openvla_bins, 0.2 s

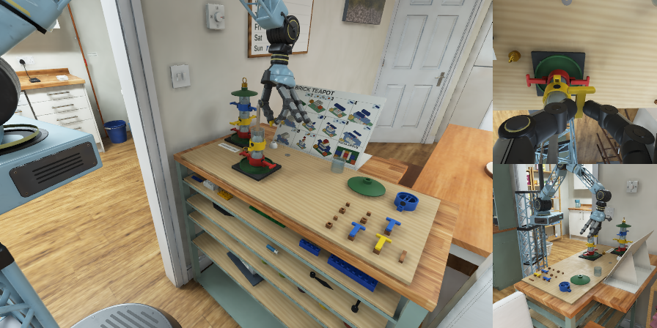R 95 -167 844, -9 95 29, 72 26 -64, 6, tips 0 -9 175, 30 119 162, 0 20 178, -30 125 157. Camera 471, 1 -88 -48

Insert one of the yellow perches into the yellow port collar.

119 122 138 128 128 128 0 128 128 128 128 128 128 128 128 128 128 128 128
